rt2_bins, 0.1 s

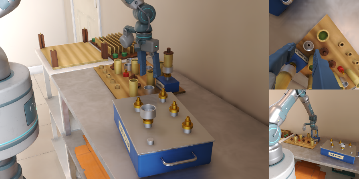R 613 118 99, 1 0 -100, -71 71 0, 56. Base. Camera 456 -1042 572, 9 90 -43, 99 -10 -1

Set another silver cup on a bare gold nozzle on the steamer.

0 128 128 115 128 128 128 97 128 128 128
